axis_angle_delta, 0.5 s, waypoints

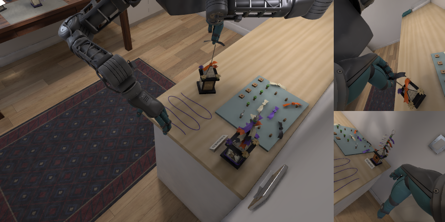R 412 -385 1016, 1 0 -100, 78 63 0, 96, tips 15 -12 123, 21 106 124, 4 106 125, -13 107 122. L 182 8 1091, 0 1 -100, 75 -66 -1, 7, tips 14 -35 124, 24 -57 125, 6 -58 125, -10 -41 62. Base. Camera 815 -533 1612, -55 28 -79, 43 90 1

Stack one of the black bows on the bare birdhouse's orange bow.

right position: 0.0 0.0 0.0; thumb: 0.0 0.0 0.0; ring: 0.0 0.0 0.0
left position: 0.8 0.2 -0.8; rotation: 0.05 1.00 -0.06 0.5; gripper: 0.0; thumb: 0.1 -0.3 -0.1; index: 0.0 0.1 0.0; middle: 0.1 0.1 0.0; ring: 0.0 0.0 0.0
base: 0.0 0.0 0.0
